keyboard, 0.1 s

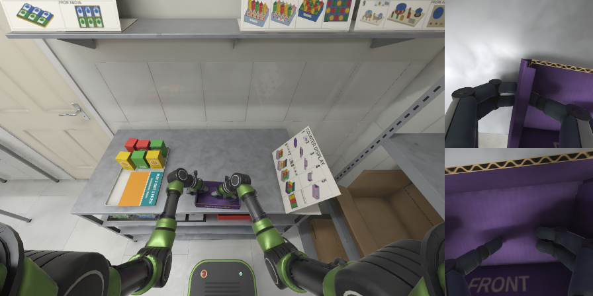R 11 905 369, -2 100 1, 100 2 -5, 48, tips 0 -33 130, 12 33 131, -12 32 131. L -138 896 403, 0 99 10, 100 0 2, 5, tips 0 11 126, 12 -10 127, -12 -12 128. Base. Head 0 50. Camera 1749, 0 77 64, 100 0 0

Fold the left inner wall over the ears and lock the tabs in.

R> x1 L> d1 f1 z2 thumb 0 2 1 index 0 -2 0 middle 0 -2 0
